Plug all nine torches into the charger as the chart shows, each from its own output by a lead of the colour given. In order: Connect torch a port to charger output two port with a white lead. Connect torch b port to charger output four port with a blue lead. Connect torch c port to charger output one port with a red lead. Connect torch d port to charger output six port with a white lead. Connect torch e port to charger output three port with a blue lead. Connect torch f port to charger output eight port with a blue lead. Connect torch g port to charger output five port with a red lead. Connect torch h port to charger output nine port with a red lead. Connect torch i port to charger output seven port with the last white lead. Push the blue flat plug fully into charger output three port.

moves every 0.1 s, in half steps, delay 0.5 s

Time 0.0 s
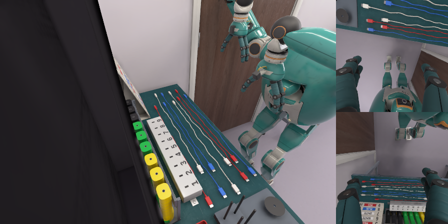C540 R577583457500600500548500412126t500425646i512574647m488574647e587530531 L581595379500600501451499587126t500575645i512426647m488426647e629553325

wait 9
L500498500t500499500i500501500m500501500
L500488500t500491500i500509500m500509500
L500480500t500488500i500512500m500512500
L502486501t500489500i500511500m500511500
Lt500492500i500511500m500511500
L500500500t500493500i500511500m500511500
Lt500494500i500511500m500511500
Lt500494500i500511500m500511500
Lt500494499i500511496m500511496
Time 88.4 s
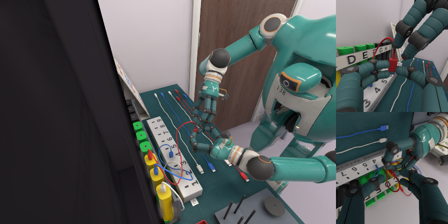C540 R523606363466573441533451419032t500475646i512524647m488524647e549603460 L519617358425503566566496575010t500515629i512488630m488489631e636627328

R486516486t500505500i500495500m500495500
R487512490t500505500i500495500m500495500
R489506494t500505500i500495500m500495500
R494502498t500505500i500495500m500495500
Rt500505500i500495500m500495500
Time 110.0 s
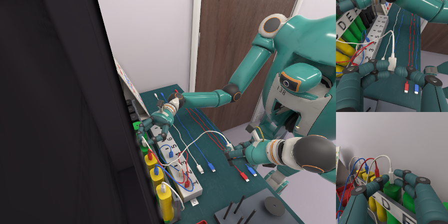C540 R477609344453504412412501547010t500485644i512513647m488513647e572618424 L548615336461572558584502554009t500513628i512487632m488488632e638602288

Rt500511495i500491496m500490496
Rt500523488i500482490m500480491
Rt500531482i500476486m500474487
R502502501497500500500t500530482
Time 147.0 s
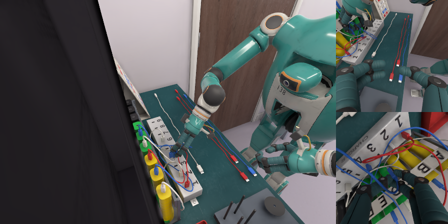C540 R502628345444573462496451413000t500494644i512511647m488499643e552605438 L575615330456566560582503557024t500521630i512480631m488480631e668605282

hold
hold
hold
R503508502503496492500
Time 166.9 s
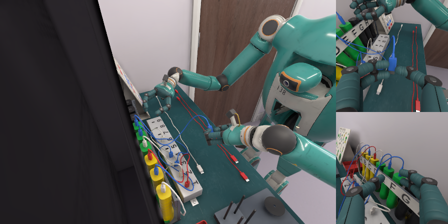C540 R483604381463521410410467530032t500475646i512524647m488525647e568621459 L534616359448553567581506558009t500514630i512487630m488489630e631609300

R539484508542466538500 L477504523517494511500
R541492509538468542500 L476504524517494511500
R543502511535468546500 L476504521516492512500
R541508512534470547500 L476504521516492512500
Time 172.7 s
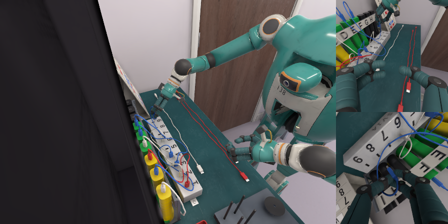C540 R480628397444573461496451413000t500495644i512512646m488500643e555604479 L556620343446557562578508562024t500521630i512480631m488480631e656609287

Rt500520489i500482492m500490495
hold
hold
R500500500i500481492
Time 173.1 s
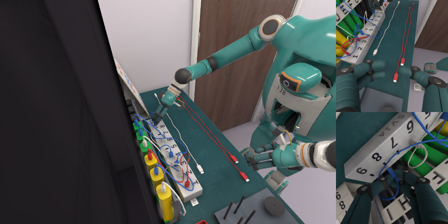C540 R480635397444573461496451413000t500495645i512512647m488501644e557606479 L567620334457573553582508557024t500521630i512480631m488480631e658601280

hold
Rt500514493i500486495m500495498
Rt500512494i500487495m500496498
R503500502501500498500t500515492i500485494m500494497
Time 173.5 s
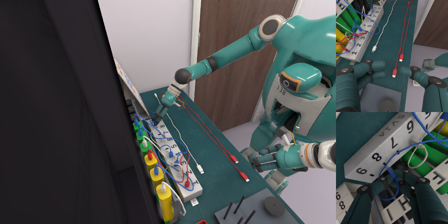C540 R480634397444573461496451413000t500495645i512512647m488500644e557606479 L568620333458574552582508556024t500521630i512480631m488480631e659601280

R507504508505496491500t500518490i500483493m500491496
R509508512506492489500t500520488i500481491m500490494
R505510509503494492500
R500512503
R494508495t500516491i500484493m500493497
R487502490t500512494i500487495m500496499
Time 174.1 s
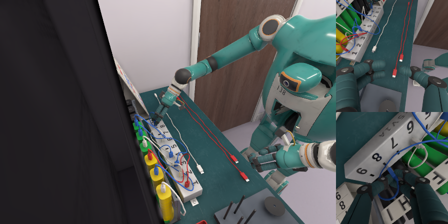C540 R481635398445574461496451413000t500495645i512512647m488501644e556605479 L568620333458574552582508556024t500521630i512480631m488480631e659601280

R484498488
R486500486t500513493m500495498
Rt500516491i500484493m500492496
R500500500t500519489i500481492m500490495
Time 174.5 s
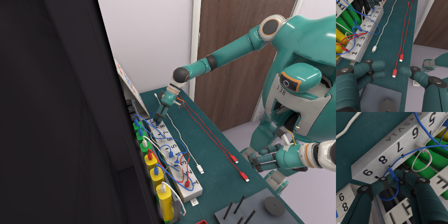C540 R481637399450577461496453412000t500495645i512512647m488500643e556604479 L568620333458574552582508556024t500521630i512480631m488480631e659601280

R509498507t500520488
R514500511
R505504507t500517491i500484493m500493496
R499506502t500513494i500487495m500496498
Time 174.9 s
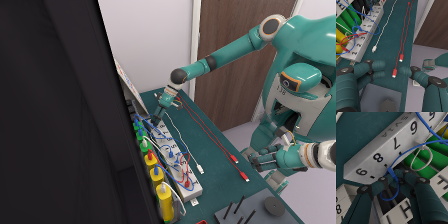C540 R478637396450577461496453412000t500495645i512512647m488501644e554604476 L568620333458574552582508556024t500521630i512480631m488480631e659601280

R500506500t500513493m500495498
R503508500t500516491i500484493m500493496
R500510500t500519489i500481492m500490495
R497512500t500522486i500479490m500488493
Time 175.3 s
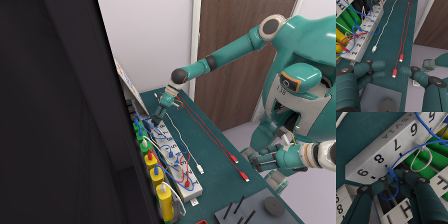C540 R480637398450577461496453412000t500495645i512512647m488500644e555604478 L568620334458574552582508556024t500521630i512480631m488480631e659601280

R499514502t500524484i500477489m500486492
R500514503t500527482i500474487m500484491
Rm500484491
hold
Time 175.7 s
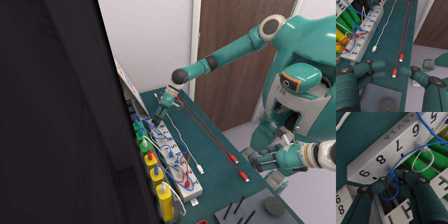C540 R480638398450577461497453412000t500495645i512512647m488500644e555605478 L568620333458574552582508556024t500521630i512480631m488480631e659601280

hold
R497516500501500496500
R497522500499500494500
R499526502
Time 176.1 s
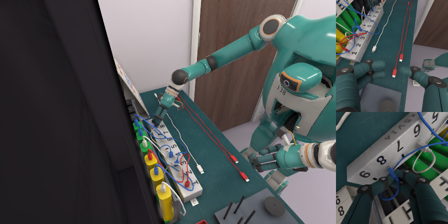C540 R480638398450577461497453412000t500497644i512512647m488499643e556605478 L568620333458574552582507556024t500521630i512480631m488480631e659601280

R499530502
R499528502502502497500
hold
R500510500
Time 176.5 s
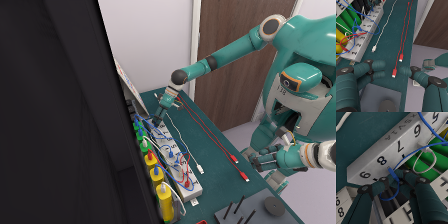C540 R480639398451577460496452412000t500497644i512513647m488499643e556605478 L568620333458574552582508556024t500521630i512480631m488480631e659601280

R500502500
R500500500
hold
hold
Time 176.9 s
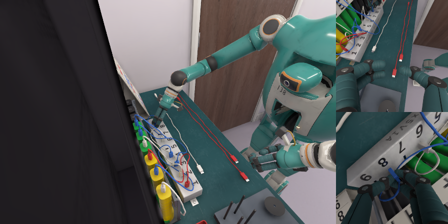C540 R480640398451577460495452413000t500498643i512513647m488500643e556605478 L568620334458574552582507556024t500521630i512480631m488480631e659601280

hold
R500504500t500522485i500475488m500487492 Lt500499500i500501500m500501500
Rt500513491i500482492m500494496
R500506500t500495499i500497498m500509502
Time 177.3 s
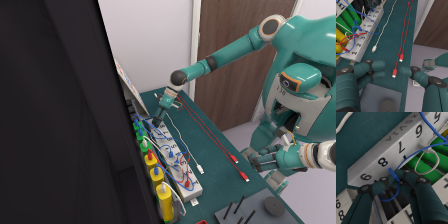C540 R480640398452578461495453412000t500498643i512513647m488499643e555605478 L568620333458574552582508556024t500521630i512480631m488480631e659601280

R501506498t500482502i500507500m500520504
R502506497t500481503i500508500m500522504
R504502495t500486502i500508499m500524504
R511492499i500504499m500523504 L500502500497502498500
R521484512t500496500m500517502 L500504500492502494500
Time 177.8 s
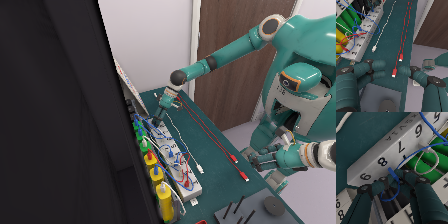C540 R480640398451578461495452412000t500496643i512513647m488501643e556605478 L568620333457574552582508556023t500521630i512481631m488481630e659601280

R531468535498506496500i500499500m500501500 L500508500486504492500
R540460557496512492500t500504500i500497500m500494499 L500510503481506488500
R542460576494522485500t500504500i500496500m500487499 L500512503477506484500
R538464591492532478500i500496501 L500514503474506482500
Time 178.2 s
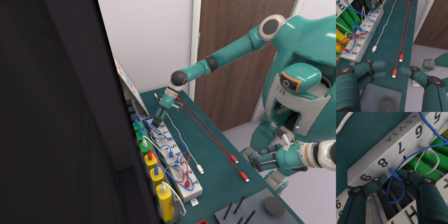C540 R481640398452578461495453412026t500479645i512522646m488523646e556605478 L568620334458575552583507556023t500521630i512481631m488481630e658601280

R533468600491538473500t500502500i500496500m500495500 L502516501475506480500
R531474606491542470500t500501500i500499500m500501500e534488554 L502516501475506480500
R533482607492544471500t500508498i500495498m500496499 L500518503474506482500
R531496603496542469500t500501500i500498500m500498500 L500520503475506483500
